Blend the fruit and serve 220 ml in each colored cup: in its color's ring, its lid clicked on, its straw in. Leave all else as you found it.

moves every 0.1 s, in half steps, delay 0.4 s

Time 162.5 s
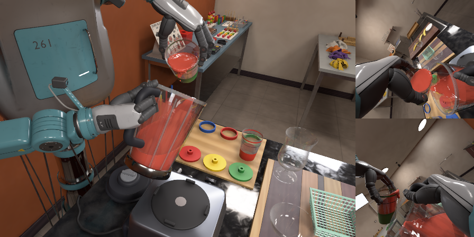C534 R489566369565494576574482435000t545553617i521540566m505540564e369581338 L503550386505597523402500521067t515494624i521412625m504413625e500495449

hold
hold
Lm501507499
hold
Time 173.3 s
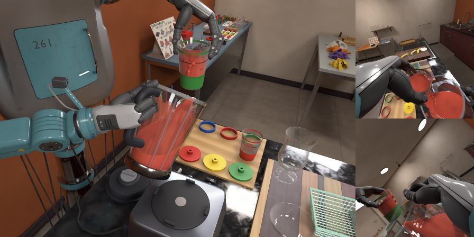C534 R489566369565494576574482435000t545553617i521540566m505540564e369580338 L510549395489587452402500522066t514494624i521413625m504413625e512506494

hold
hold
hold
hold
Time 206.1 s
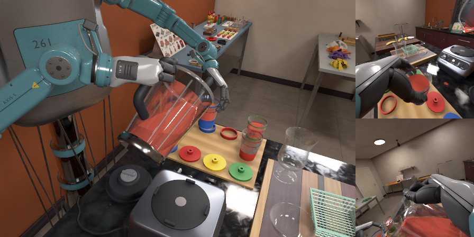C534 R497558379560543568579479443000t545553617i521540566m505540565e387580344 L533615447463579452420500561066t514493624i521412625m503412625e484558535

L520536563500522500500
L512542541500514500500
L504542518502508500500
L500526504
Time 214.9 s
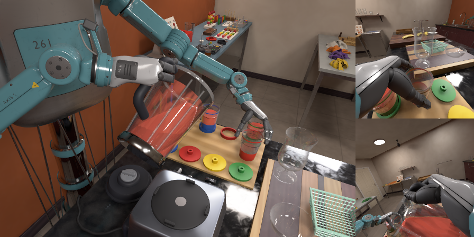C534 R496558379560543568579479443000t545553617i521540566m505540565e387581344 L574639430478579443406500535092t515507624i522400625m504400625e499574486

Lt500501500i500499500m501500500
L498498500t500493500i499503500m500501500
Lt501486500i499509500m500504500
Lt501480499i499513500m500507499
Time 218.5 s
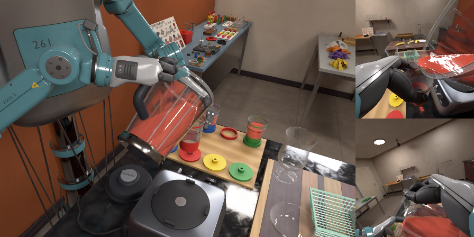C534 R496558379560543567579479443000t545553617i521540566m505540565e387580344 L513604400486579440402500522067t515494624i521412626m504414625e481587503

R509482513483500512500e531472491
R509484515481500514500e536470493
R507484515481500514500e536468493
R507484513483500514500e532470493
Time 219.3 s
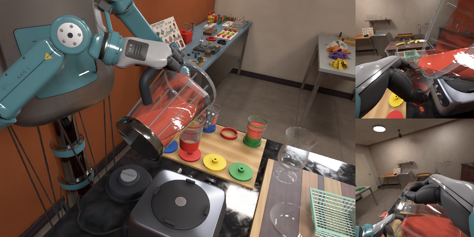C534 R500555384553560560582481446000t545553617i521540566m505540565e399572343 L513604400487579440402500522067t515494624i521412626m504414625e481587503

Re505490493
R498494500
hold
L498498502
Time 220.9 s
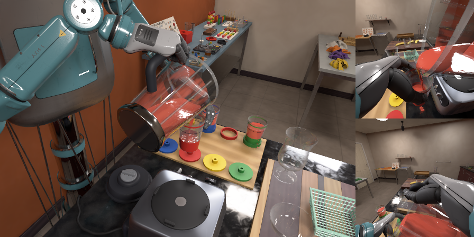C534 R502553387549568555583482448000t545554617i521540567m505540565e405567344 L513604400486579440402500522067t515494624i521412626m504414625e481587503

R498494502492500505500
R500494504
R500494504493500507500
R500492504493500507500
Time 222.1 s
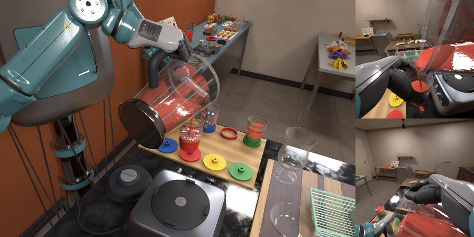C534 R503552389547571552584482448000t545554617i521540567m505540565e408565345 L513604400486579440402500522067t515494624i521412626m504414625e481587503

R500494502
R503492506492500505500
R503492506491500507500
R500492504
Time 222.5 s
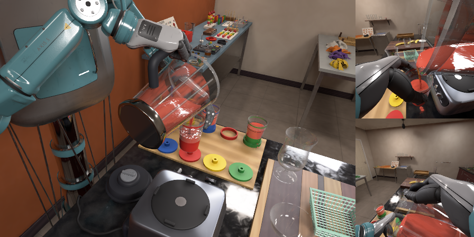C534 R503552389547571552584482448000t545554617i521540567m505540565e408565345 L513604400486579440402500522067t515494624i521412626m504414625e481587503

R500494504492500505500
R500494502492500505500
hold
hold
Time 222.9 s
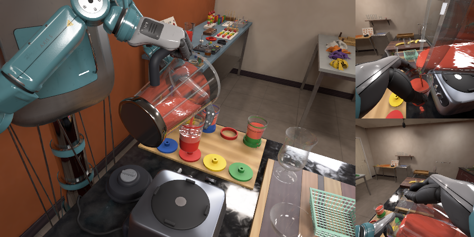C534 R504552389546573551584483448000t545554617i521540567m505540565e410563345 L513604400486579440402500522067t515494624i521412626m504414625e481587503

hold
hold
hold
hold
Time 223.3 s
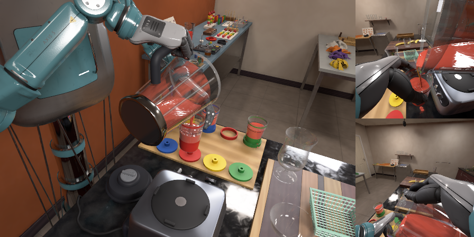C534 R504552390545574550584483449000t545554617i521540567m505540565e411562345 L513604400486579440402500522067t515494624i521412626m504414625e481587503

R496496498496500502500e497498494
R491500493500500498500e483510487
R484504483506500495500e469524485
R480508478511500493500e461530485
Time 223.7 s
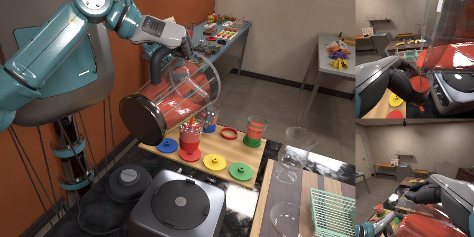C534 R504552390545574550584483449000t545554617i521540567m505540565e411562345 L513604400486579440402500522067t515494624i521412626m504414625e481587503

R480508476511500491500e452534484
R482508480509500491500e459528490
R485506485505500493500e467520491
R491502491504500498500e479512494
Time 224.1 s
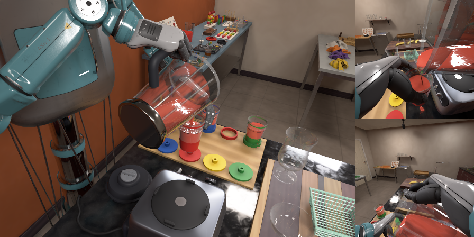C534 R502553387549569554583482448000t545554617i521540567m505540565e405568344 L513604400486579440402500522067t514494624i521412626m504414625e481587503

R495500494500500500500e487506493
Re493498495
R498496500e497496494
Re499494494
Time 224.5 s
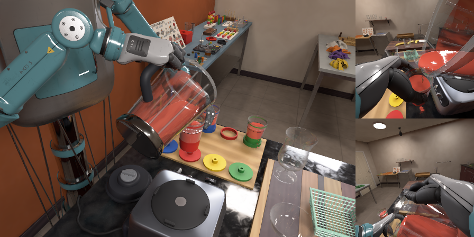C534 R499555384554559560582481446000t545554617i521540567m505540565e397573343 L513604400486579440402500522067t514494624i521412626m504414625e481587503

Re499494494
Re497496494
R498496500e497496494
Re497496494
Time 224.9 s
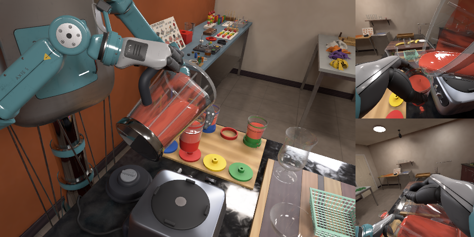C534 R499555383554557561582481445000t545554617i521540567m505540565e397574343 L513604400486579440402500522067t514494624i521412626m504414625e481587503

Re497496494
Re497496494
Re497496494
Re497496494
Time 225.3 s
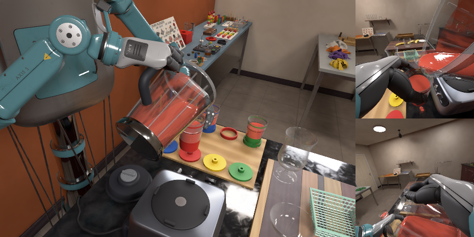C534 R499555383554557561582481445000t545554617i521540567m505540565e397574343 L513604400486579440402500522067t514494624i521412626m504414625e481587503

Re497496494
Re497496494
Re497496494
Re497496494
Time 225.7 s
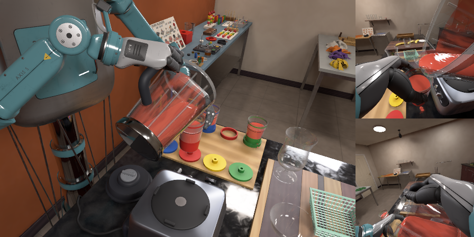C534 R499555383554557561582481445000t545554617i521540567m505540565e397574343 L513604400486579440402500522067t514494624i521412626m504414625e481587503

Re497496494
Re497496494
Re497496494
Re497496494
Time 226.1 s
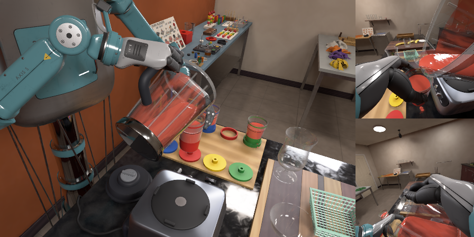C534 R499555383554557561582481445000t545554617i521540567m505540565e397574343 L513604400486579440402500522067t514494624i521412626m504414625e481587503

Re497496494
Re497496494
Re497496494
Re497496494
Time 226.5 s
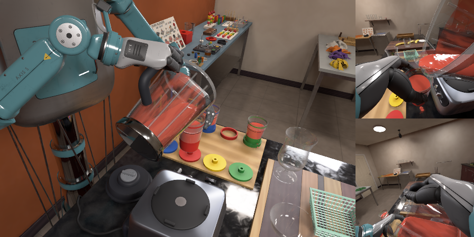C534 R499555383554557561582481445000t545554617i521540567m505540565e397574343 L513604400486579440402500522067t514494624i521412626m504414625e481587503

Re497496494
Re497496494
Re497496494
Re497496494
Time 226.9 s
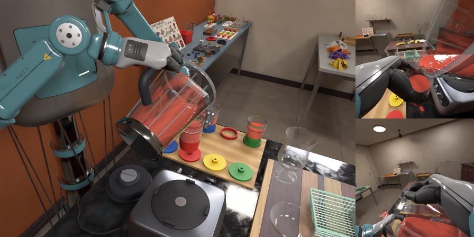C534 R499555383554557561582481445000t545554617i521540567m505540565e397574343 L513604400486579440402500522067t514494624i521412626m504414625e481587503

Re497496494
Re497496494
Re497496494
Re497496494
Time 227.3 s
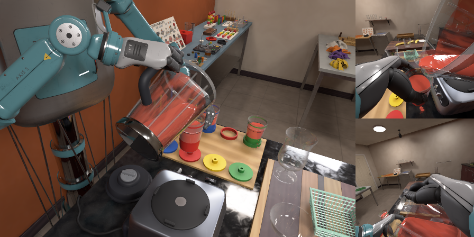C534 R499555383554557561582481445000t545554617i521540567m505540565e397574343 L513604400486579440402500522067t514494624i521412626m504414625e481587503

Re497496494
Re497496494
Re497496494
Re497496494
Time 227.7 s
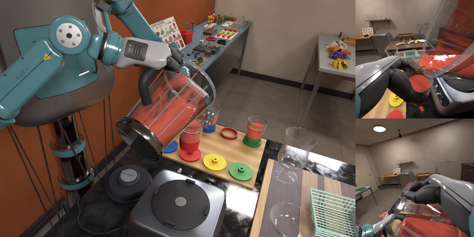C534 R499555383554557561582481445000t545554617i521540567m505540565e397574343 L513604400486579440402500522067t514494624i521412626m504414625e481587503

Re497496494
Re497496494 L502498504
Re497496494 L518498524
Re497494494 L537500551500496500500
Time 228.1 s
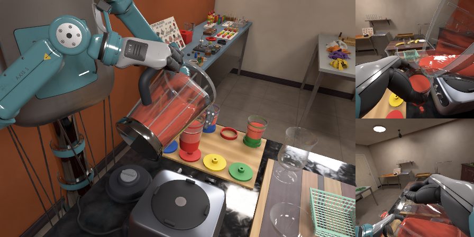C534 R499555383554557561582481445000t545554617i521540567m505540565e397574343 L513604400486579440402500522067t514494624i521412626m504414625e481587503

Re497494494 L546504566498490500500
Re499496494 L549510572498482500500
Re499496494 L549514572500474500500
Re499494494 L548518568502468498500
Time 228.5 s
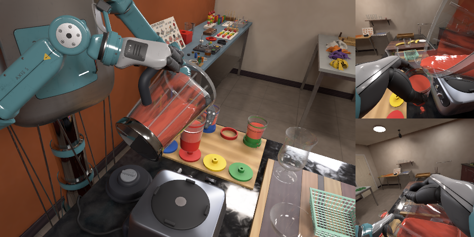C534 R499555383554557561582481445000t545554617i521540567m505540565e397574343 L515604402487579440402500522067t514494624i521412626m504414625e481586505

Re499494494 L546520566500466498500
Re499494494 L546520566500464500500
Re499494494 L546520566500464500500
Re499494494 L546520566500464500500
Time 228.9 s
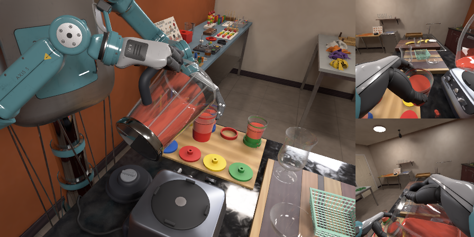C534 R499555383554557561582481445000t545554617i521540567m505540565e397574343 L526606416494579439400500509067t514494624i521412626m504414625e480581517

Re499494494 L544520566500464500500
Re499494494 L544520566502466500500
Re499494494 L546520564502466500500
Re499494494 L546520564500464498500
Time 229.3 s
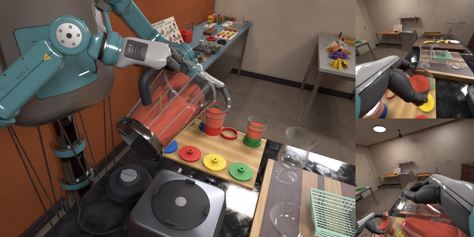C534 R499555383554557561582481445000t545554617i521540567m505540565e397574343 L537611431510579439401500483067t514494624i521412626m504414625e474582521

Re499496494 L546520564500464498500
Re499496494 L544522564500466500500
Re499494494 L543532558500468500500
Re497496494 L537544551502470500500
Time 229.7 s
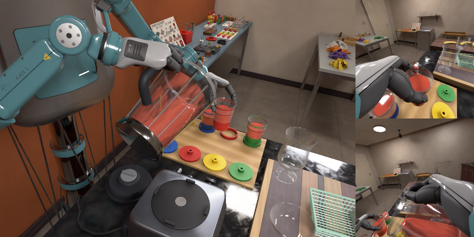C534 R499555383554557561582481445000t545554617i521540567m505540565e397574343 L548616445525579444409500459067t514494624i521412626m504414625e469585521

Re497496494 L523550534502480500500
Re497496494 L509548515
Re497496494 L500530504
Re497496494
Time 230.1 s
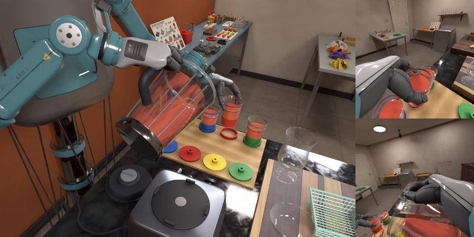C534 R499555383554557561582481445000t545554617i521540567m505540565e397574343 L558622459539579452422500437067t514494624i521412626m504414625e468588518

Re497494494 L498498500
Re497496494
Re497496494
Re497496494
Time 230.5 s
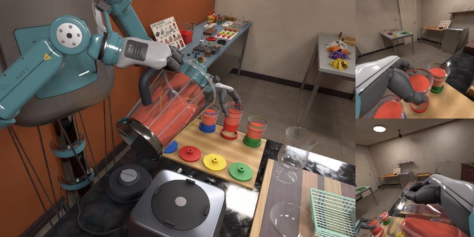C534 R499555383554557561582481445000t545554617i521540567m505540565e397574343 L562632464543579456428500430067t514494624i521412626m504414625e466590514

Re497496494
Re497496494
Re497496494
Re497496494
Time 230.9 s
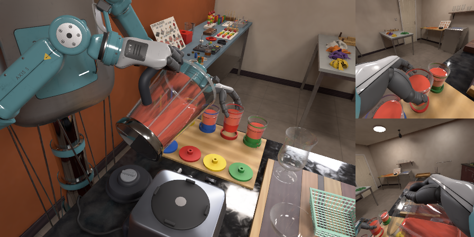C534 R499555383554557561582481445000t545554617i521540567m505540565e397574343 L562632463543579456428500430067t514494624i521412626m504414625e466590514

Re497494494 L498500500
Re497494494 L500516500
Re497496494 L500532498
Re497496494 L500536500
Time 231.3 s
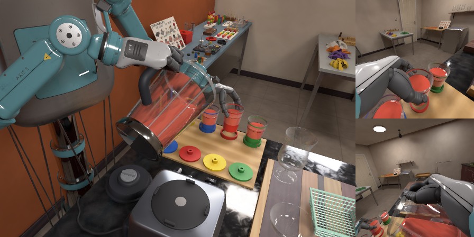C534 R499555383554557561582481445000t545554617i521540567m505540565e397574343 L562632463543579456428500430067t514494624i521412626m504414625e466590514

Re497494494 L500528500
Re497494494 L498514500
Re497494494
Re497496494
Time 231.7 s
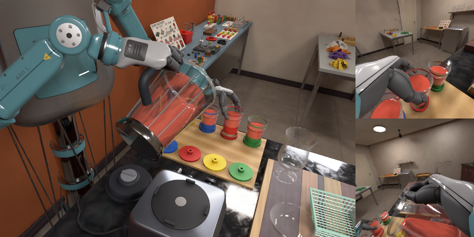C534 R499555383554557561582481445000t545554617i521540567m505540565e397574343 L562637463543579456428500430067t514494624i521412626m504414625e466591512

Re497496494 L498500502
Re497496494
Re497496494
Re497496494 Li499513499
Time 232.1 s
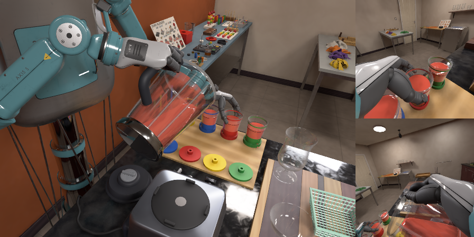C534 R499555383554557561582481445000t545554617i521540567m505540565e397574343 L562639463543579456428500430067t514494624i521412626m504414625e466592511

Re497496494 Lt501487500i499508500m501503500
Re499496494 Lt500499500i500499500m500496500
Re499494494 Lt500507500i500492500m500490500
Re499494494 Lt500509500i500492500m500490500
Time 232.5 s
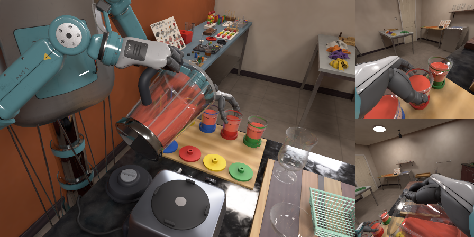C534 R499555383554557561582481445000t545554617i521540567m505540565e397574343 L562639463543579456428500430067t515494625i521412626m504414625e466592511

Re499494494 Lt500509500i500493500
Re499494494 L500500500t500503500i500498500m500498500
Re499494494
Re499494494
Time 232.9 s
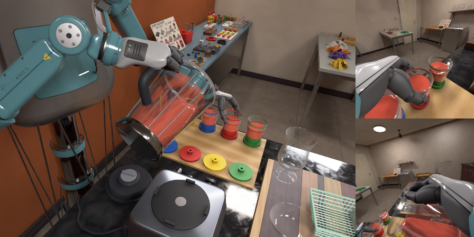C534 R499555383554557561582481445000t545554617i521540567m505540565e397574343 L562639463543579456428500430072t515496625i521409626m504410625e466592511

Re499494494
Re497494494
Re497494494
Re497494494
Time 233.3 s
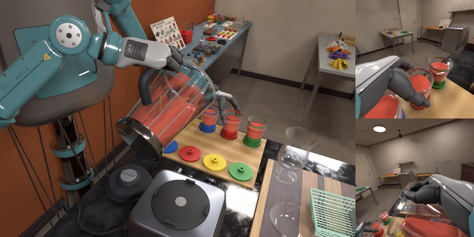C534 R499555383554557561582481445000t545554617i521540567m505540565e397574343 L562640463543579456428500430085t515504625i521403626m504403625e466592511

Re497494494
Re497494494
R498496498496500502500e497498494 L498494500t500503500i500497500m500497500
R499500488502504498500e488508499 L498464500
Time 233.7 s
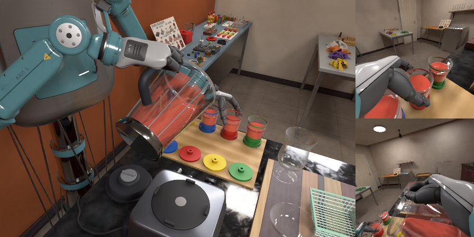C534 R499555383554557561582481445000t545554617i521540567m505540565e397574343 L562640463543579456428500430085t515503625i521403626m504403625e466592511

R502502476505508491500e478520504 L500428502
R505506467509512485500e471530511 L500404502
R507512465511514483500e469532515 L500394500
R507512463513516483500e470534521 L500390500
